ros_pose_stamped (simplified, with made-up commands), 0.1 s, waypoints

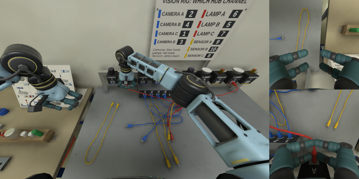R 537 46 160, 1 0 -100, -3 100 0, 0, tips 19 -5 107, 19 5 107, -19 11 107, -19 -11 107. L 343 288 237, 0 0 -100, 0 100 0, 25, tips 19 21 109, 19 -21 109, -19 -21 109, -19 21 109. Base. Head 0 47. Camera 128 1 575, 69 0 -73, 0 -100 0
right_pose: {position: {x: 0.5373, y: 0.0463, z: 0.1604}, orientation: {x: -0.017, y: 1.000, z: 0.001, w: 0.004}}
right_gripper: {position: 0.0000}
right_thumb: {thumb_x: 0.0186, thumb_y: -0.0053, thumb_z: 0.1072}
right_index: {index_x: 0.0186, index_y: 0.0051, index_z: 0.1074}
right_middle: {middle_x: -0.0186, middle_y: 0.0113, middle_z: 0.1074}
right_ring: {ring_x: -0.0186, ring_y: -0.0113, ring_z: 0.1074}
left_pose: {position: {x: 0.3432, y: 0.2877, z: 0.2368}, orientation: {x: -0.001, y: -1.000, z: 0.001, w: 0.002}}
left_gripper: {position: 0.0253}
left_thumb: {thumb_x: 0.0186, thumb_y: 0.0209, thumb_z: 0.1086}
left_index: {index_x: 0.0186, index_y: -0.0206, index_z: 0.1088}
left_middle: {middle_x: -0.0186, middle_y: -0.0206, middle_z: 0.1088}
left_ring: {ring_x: -0.0186, ring_y: 0.0205, ring_z: 0.1092}
base: {forward: 0.0000, left: 0.0000, turn_left: 0.000}
head: {pan: 0.000, tilt: 0.815}

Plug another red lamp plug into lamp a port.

right_pose: {position: {x: 0.5324, y: 0.0463, z: 0.1654}, orientation: {x: -0.018, y: 1.000, z: 0.001, w: -0.001}}
right_thumb: {thumb_x: 0.0186, thumb_y: -0.0058, thumb_z: 0.1047}
right_index: {index_x: 0.0186, index_y: 0.0026, index_z: 0.1019}
right_middle: {middle_x: -0.0186, middle_y: 0.0053, middle_z: 0.1019}
right_ring: {ring_x: -0.0186, ring_y: -0.0053, ring_z: 0.1019}
left_pose: {position: {x: 0.3451, y: 0.2875, z: 0.2361}, orientation: {x: -0.001, y: -1.000, z: 0.001, w: 0.003}}
left_gripper: {position: 0.0250}
left_thumb: {thumb_x: 0.0186, thumb_y: 0.0210, thumb_z: 0.1087}
left_index: {index_x: 0.0186, index_y: -0.0206, index_z: 0.1086}
left_middle: {middle_x: -0.0186, middle_y: -0.0206, middle_z: 0.1086}
left_ring: {ring_x: -0.0186, ring_y: 0.0205, ring_z: 0.1086}
base: {forward: 0.0001, left: 0.0001, turn_left: 0.000}
head: {pan: 0.005, tilt: 0.814}
